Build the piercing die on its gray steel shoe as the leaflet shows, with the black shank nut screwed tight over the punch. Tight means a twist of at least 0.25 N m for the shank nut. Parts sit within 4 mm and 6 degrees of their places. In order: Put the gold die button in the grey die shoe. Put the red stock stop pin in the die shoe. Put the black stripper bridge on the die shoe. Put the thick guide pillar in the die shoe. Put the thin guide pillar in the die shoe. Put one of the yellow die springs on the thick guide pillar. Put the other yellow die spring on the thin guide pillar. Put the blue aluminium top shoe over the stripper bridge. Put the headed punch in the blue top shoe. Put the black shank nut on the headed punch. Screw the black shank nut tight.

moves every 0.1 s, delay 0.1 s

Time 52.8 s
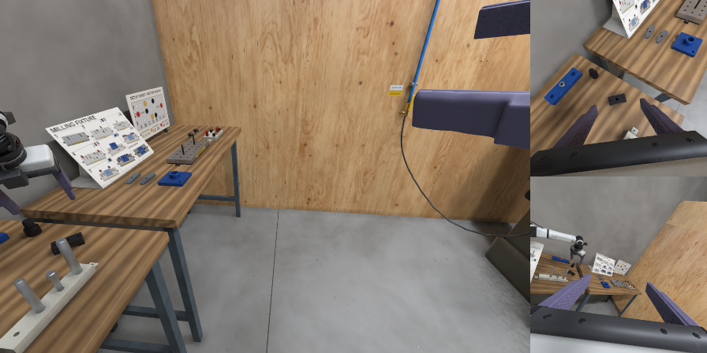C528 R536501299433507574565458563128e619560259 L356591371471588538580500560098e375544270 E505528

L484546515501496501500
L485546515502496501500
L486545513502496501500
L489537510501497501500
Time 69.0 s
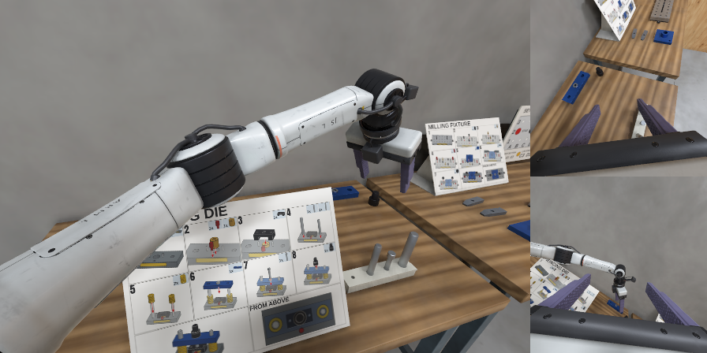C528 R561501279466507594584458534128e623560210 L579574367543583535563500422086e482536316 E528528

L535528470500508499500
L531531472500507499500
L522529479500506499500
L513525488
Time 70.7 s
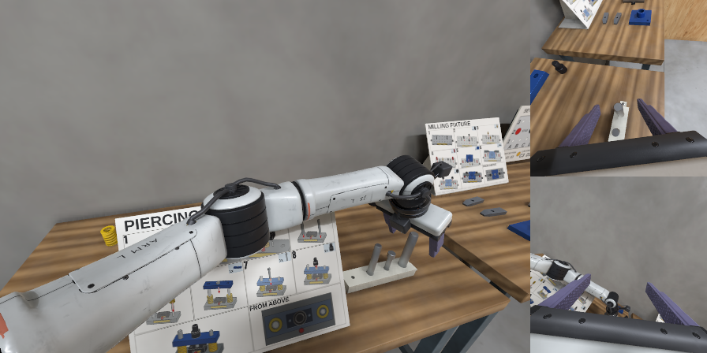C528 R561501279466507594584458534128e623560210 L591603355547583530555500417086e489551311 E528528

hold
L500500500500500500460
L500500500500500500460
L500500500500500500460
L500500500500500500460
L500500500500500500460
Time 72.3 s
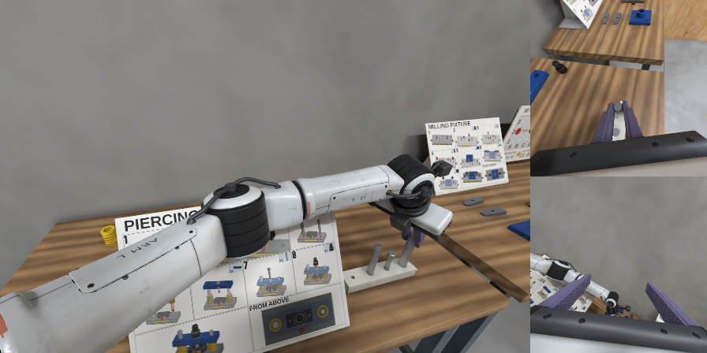C528 R561501279466507594584458534128e623560210 L591599355546583530555500417019e489550311 E528528

L500474499
L496476505501499499500
L489478514501497499500
L479480524500495500500
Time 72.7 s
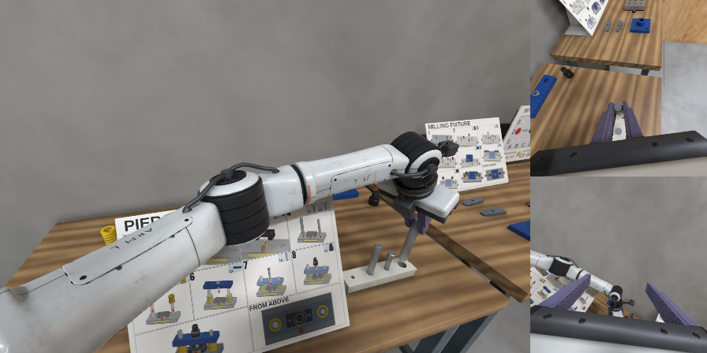C528 R561501279466507594584458534128e623560210 L588590359546583532558500418019e487545313 E528528

L471480532500493500500
L466481536500492500500
L465482536500492500500
L464482535500491500500
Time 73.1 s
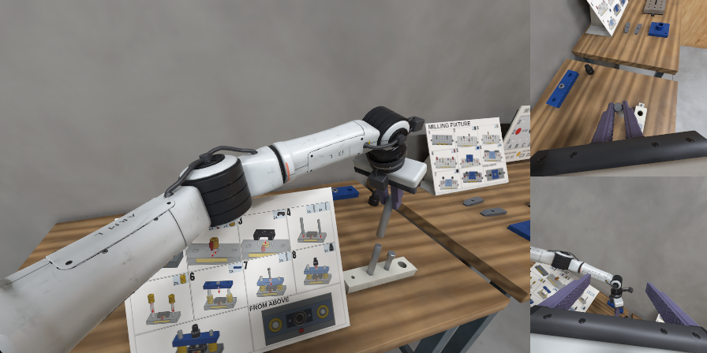C528 R561501279466507594584458534128e623560210 L573582375542583537567500426019e480541317 E528528

L462483534500491500500
L461483533500491500500
L460484532501490500500
L459484530501490500500
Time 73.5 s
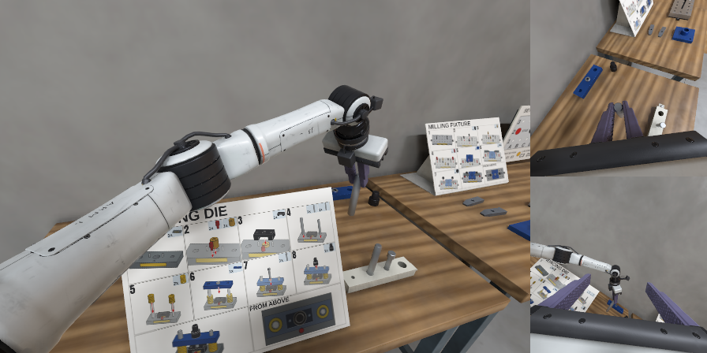C528 R561501279466507594584458534128e623560210 L556575389536583543577500436019e471537321 E528528

L458485529500490500500
L456485528500490500500
L455485526500490500500
L454485524500490500500
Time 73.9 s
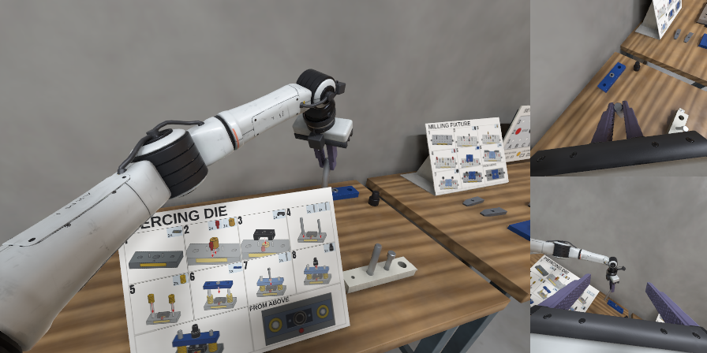C528 R561501279466507594584458534128e623560210 L539569400530583547585500447019e462534323 E528528

L454487522500490500500
L453487521501489500500
L451487519501489500500
L450488516500489500500
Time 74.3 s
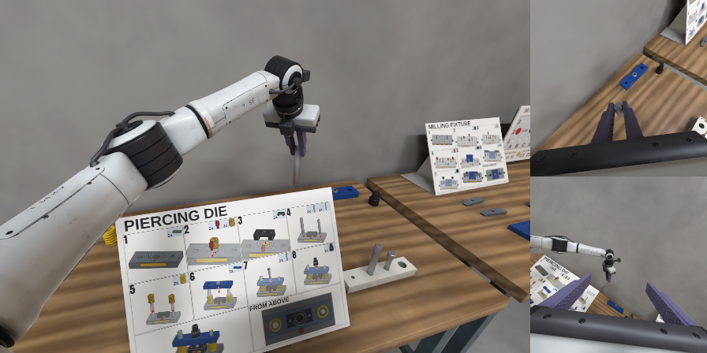C528 R561501279466507594584458534128e623560210 L515564410521583552593500463019e452532325 E528528

L449489514500489500500
L449490512500490500500
L448490509500490500500
L447491507500489500500
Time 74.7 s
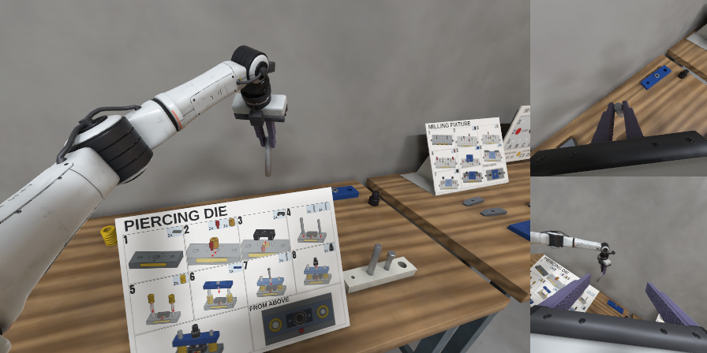C528 R561501279466507594584458534128e623560210 L493559415512583555598500478019e440531325 E528528

L447493505500489500500
L447494502500489500500
L447495499500489500500
L447496497500489500500
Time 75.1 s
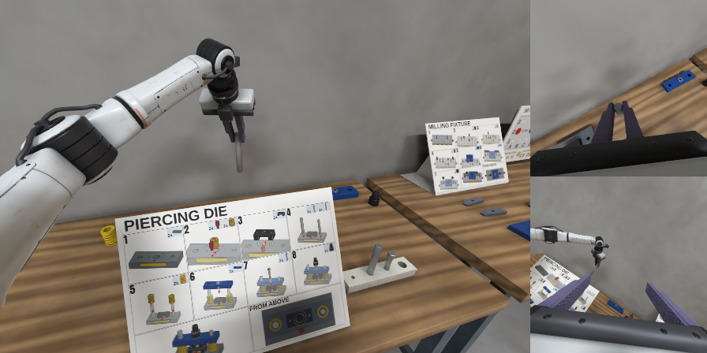C528 R561501279466507594584458534128e623560210 L472558416504583556600499493019e427531324 E528528

L447497495500490500500
L447499493500490500500
L447501491500490500500
L448504489500490500500
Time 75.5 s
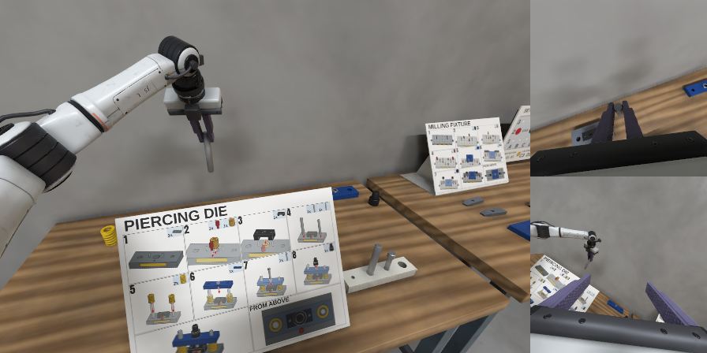C528 R561501279466507594584458534128e623560210 L449558413496583556600499508019e412533319 E528528

L449506487500490500500
L450509486499490501500
L450512484499490501500
L452516483500491500500
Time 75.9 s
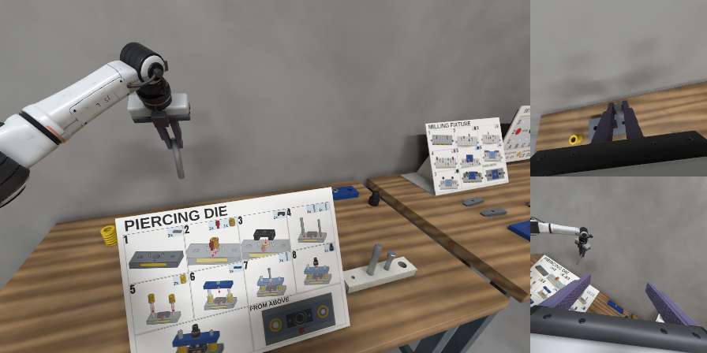C528 R561501279466507594584458534128e623560210 L427562407487583554597500524019e399537312 E528528

L454519483500492500500
L458524483500492500500
L463530483500493500500
L469536485499494500500
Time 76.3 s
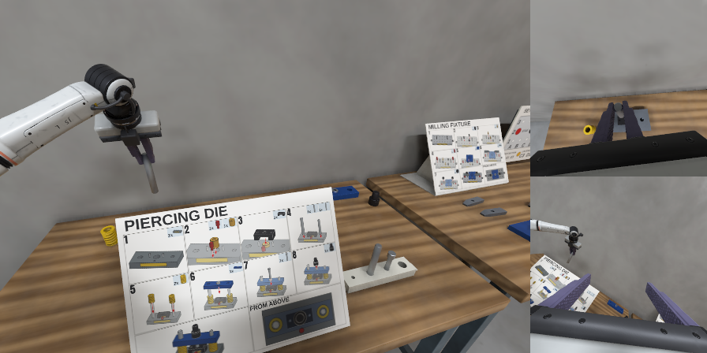C528 R561501279466507594584458534128e623560210 L408573400481582553594500535019e386541302 E528528

L475542488499495500500
L484541492
L492533495500499500500
L497520497
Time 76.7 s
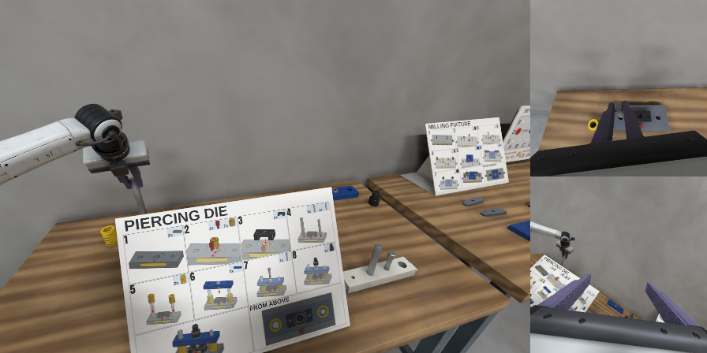C528 R561501279466507594584458534128e623560210 L400590396478583552592499539019e381543295 E528528

L499508499
hold
hold
hold
hold
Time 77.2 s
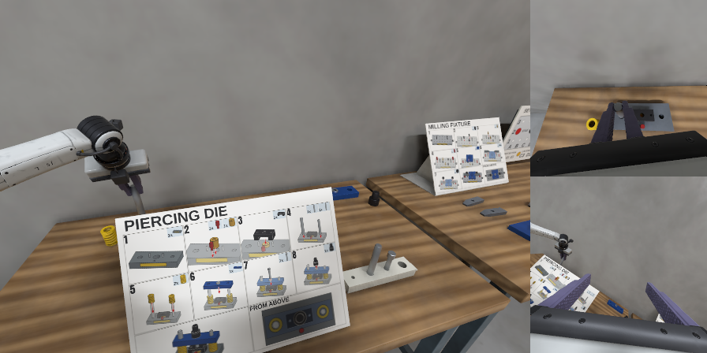C528 R561501279466507594584458534128e623560210 L400593396478583552592500539019e380544294 E528528

hold
L501498499
hold
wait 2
L499504500
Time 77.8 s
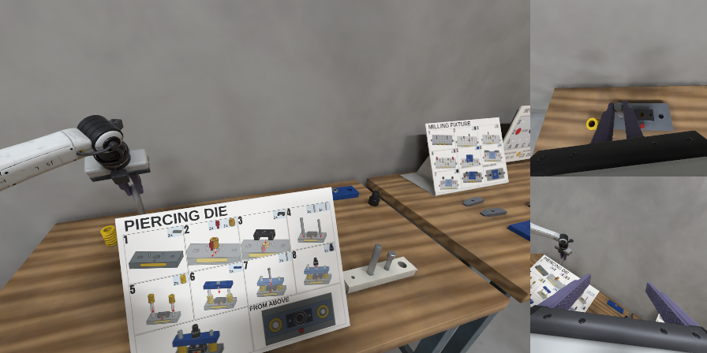C528 R561501279466507594584458534128e623560210 L400592396479583552592499539019e380544294 E528528

L499509500
L499511500
L500509500
L500509499
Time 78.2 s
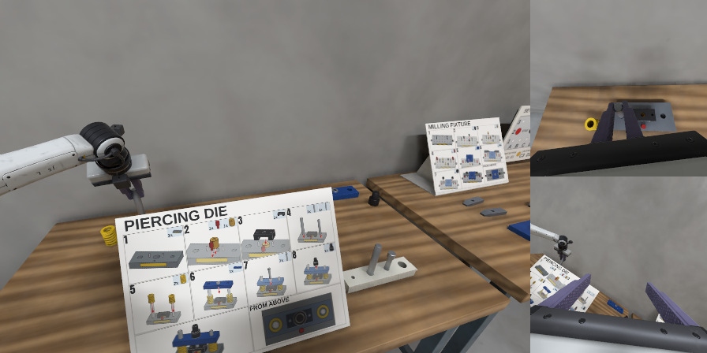C528 R561501279466507594584458534128e623560210 L400597396478583552592500539019e380544294 E528528

L500511499
L500511500
L501508500
hold
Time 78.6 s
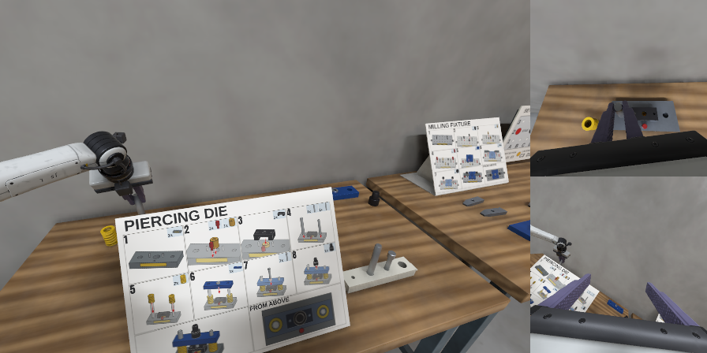C528 R561501279466507594584458534128e623560210 L400602396478583552592500539019e380545294 E528528

hold
hold
L500500500500500500521
hold
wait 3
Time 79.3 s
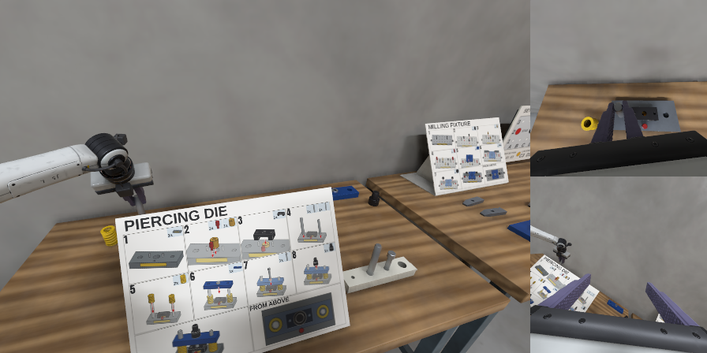C528 R561501279466507594584458534128e623560210 L400602396478583552592500539040e380545294 E528528

hold
L500495500
L500485500
L500478500
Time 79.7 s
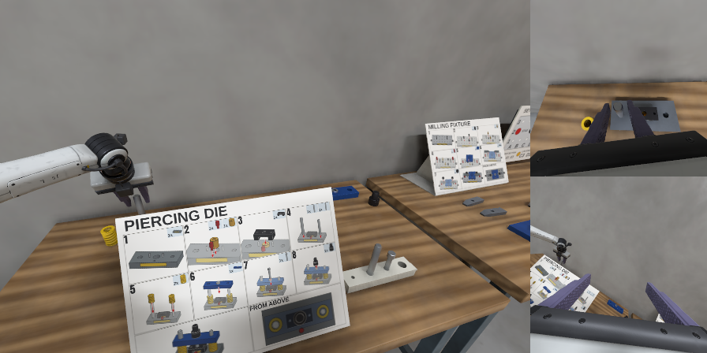C528 R561501279466507594584458534128e623560210 L400600396478583552592500539040e380544294 E528528

L500478499
L501476500
L504471501
L511464503499501500500
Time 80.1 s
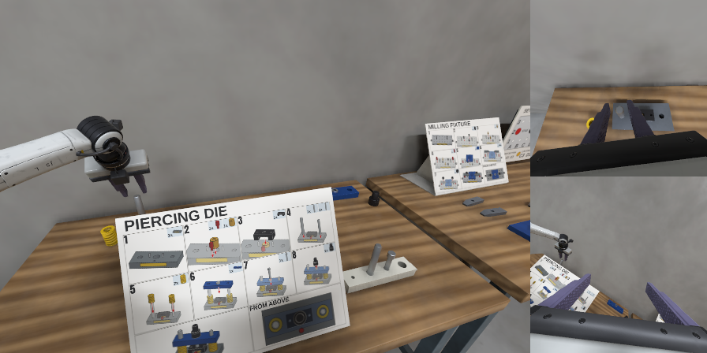C528 R561501279466507594584458534128e623560210 L400587396478583552592500539040e381543295 E528528

L521460506499502500500
L530460507500503500500e519492521
L537463508500504500500e522488522
L542468508499504500500e525489523
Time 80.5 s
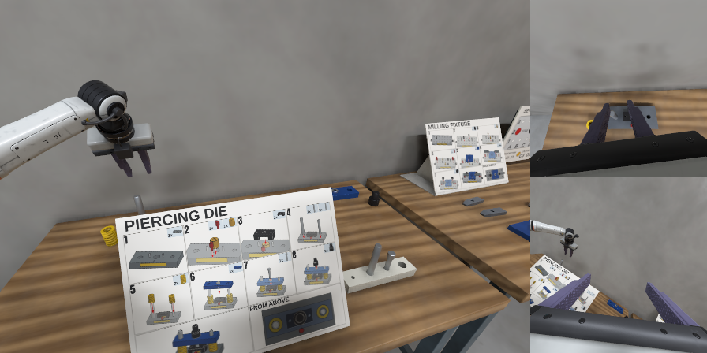C528 R561501279466507594584458533128e623560210 L413571399481583552594499535040e388540304 E528528

L545473508499504500500
L548477507500505500500
L550480506500506500500
L551482504499506500500
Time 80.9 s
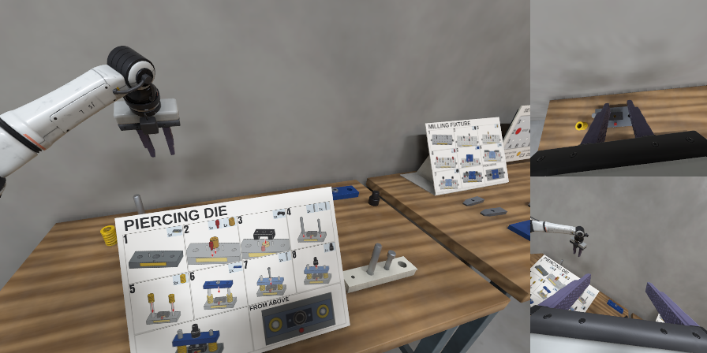C528 R561501279466507594584458534128e623560210 L431561402485584552596500529040e401536314 E528528

L552485503499505500500
L553487501500505500500
L553489499500506500500
L553491497499506499500
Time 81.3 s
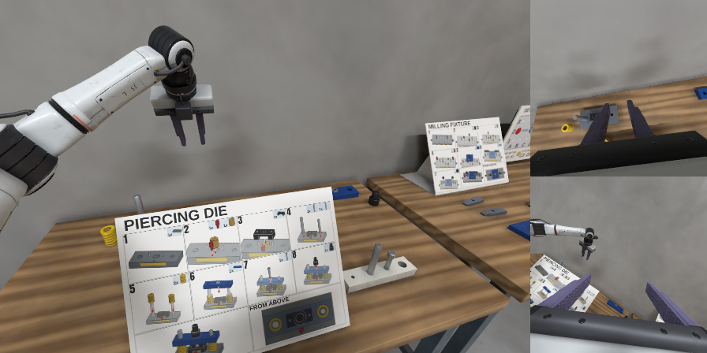C528 R561501279466507594584458533128e623560210 L456554402489585552598500519040e416531321 E528528

L553493496499506499500
L553494493499507500500
L553496491499507500500
L553498489500506500500
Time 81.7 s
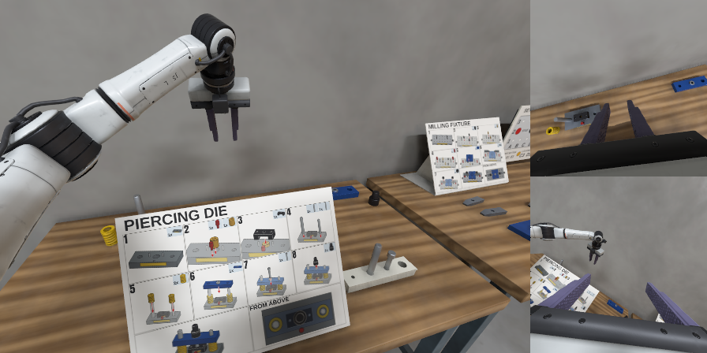C528 R561501279466507594584458533128e623560210 L477551400494586551599500511040e431528324 E528528

L553500487500506500500
L552501485499507500500
L551502483499507499500
L550504480499506499500
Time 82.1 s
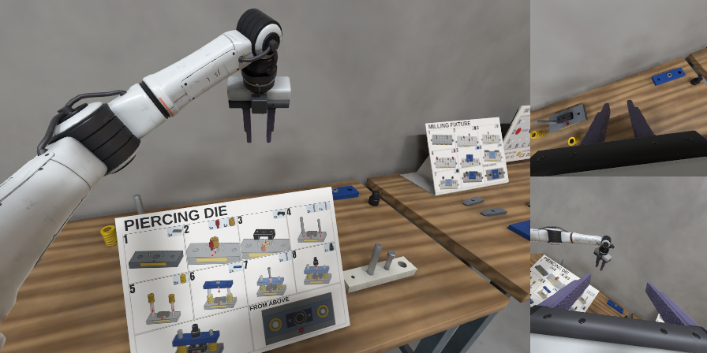C528 R561501279466507594584458533128e623560210 L500551394499586551600500501040e445526324 E528528

L550506478499506500500
L549508477499506500500
L547509476499506500500
L545511474500506500500
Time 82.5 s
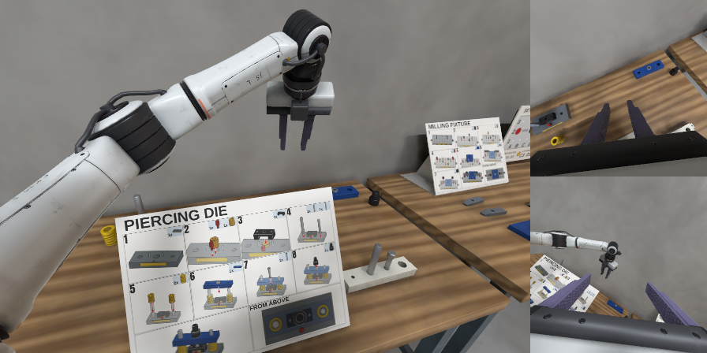C528 R561501279466507594584458533128e623560210 L522554384503587549600500492040e458526323 E528528

L545513472500507499500
L544515471499506499500
L542517471499506500500
L540520470499506500500
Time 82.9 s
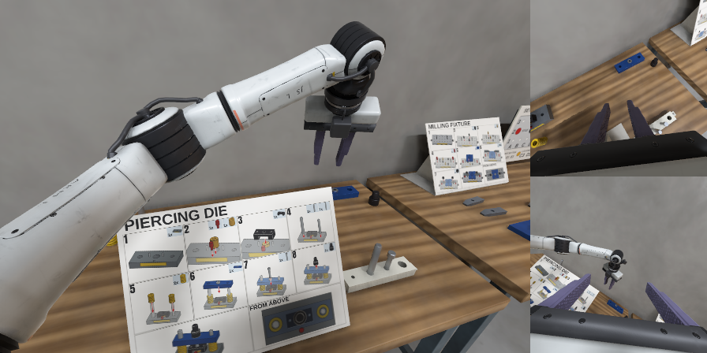C528 R561501279466507594584458534128e623560210 L541560372508587548599500484040e470528320 E528528

L537523470499505500500
L535527470499505500500
L532531471499505500500
L528536474499504500500
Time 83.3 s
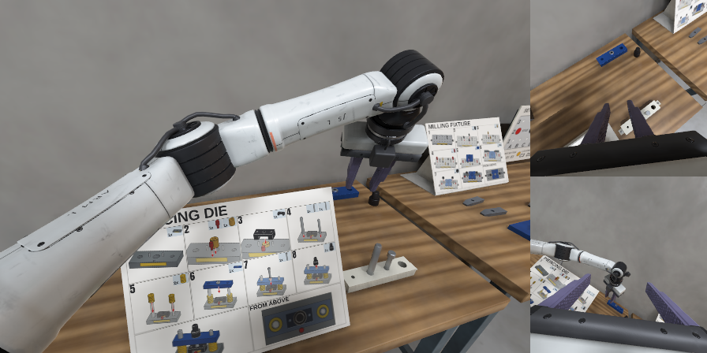C528 R561501279466507594584458534128e623560210 L557571359511588546597500476040e479533317 E528528

L523542478500503500500
L516541484500503500500
L508534491
L503523496
